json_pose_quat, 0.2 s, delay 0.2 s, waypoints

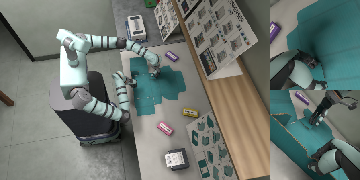R 413 -28 50, 0 0 -100, 100 -5 0, 0, tips 13 32 104, 18 40 105, 3 41 104. L 591 37 38, -49 -28 -82, -72 -40 57, 43, tips 12 -11 104, 18 -66 106, 3 -68 105. Base. Camera 359 -894 1526, 4 49 -87, 99 -15 -4
{"right": {"position": [0.413, -0.028, 0.050], "rotation": [0.002, -0.725, -0.689, -0.002], "gripper": 0.000, "thumb": [0.013, 0.032, 0.104], "index": [0.018, 0.040, 0.105], "middle": [0.003, 0.041, 0.104]}, "left": {"position": [0.591, 0.037, 0.038], "rotation": [0.259, 0.823, -0.483, -0.149], "gripper": 0.043, "thumb": [0.012, -0.011, 0.104], "index": [0.018, -0.066, 0.106], "middle": [0.003, -0.068, 0.105]}, "base": [0.000, 0.000, 0.000]}

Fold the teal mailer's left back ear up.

{"right": {"position": [0.412, -0.028, 0.045], "rotation": [-0.001, -0.725, -0.689, -0.001], "thumb": [0.019, 0.066, 0.085], "index": [0.015, 0.017, 0.091], "middle": [0.005, 0.031, 0.097]}, "left": {"position": [0.591, 0.050, 0.067], "rotation": [0.258, 0.819, -0.489, -0.152], "gripper": 0.045, "index": [0.018, -0.070, 0.106]}}
